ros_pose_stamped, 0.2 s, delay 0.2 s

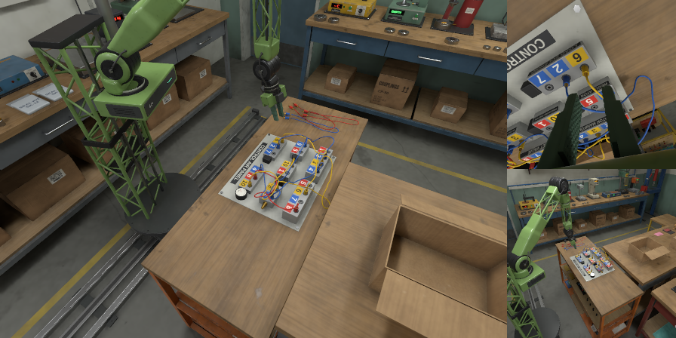R 714 66 147, 28 -9 -96, 56 82 8, 26. Base. Camera 768 -945 883, -12 67 -73, 99 17 0
pose: {position: {x: 0.7140, y: 0.0657, z: 0.1467}, orientation: {x: 0.296, y: 0.943, z: -0.003, w: 0.150}}
gripper: {position: 0.0263}
base: {forward: 0.0000, left: 0.0000, turn_left: 0.000}

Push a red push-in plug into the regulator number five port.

pose: {position: {x: 0.7561, y: 0.1769, z: 0.1672}, orientation: {x: 0.322, y: 0.944, z: 0.076, w: -0.015}}
base: {forward: -0.0001, left: 0.0000, turn_left: 0.000}
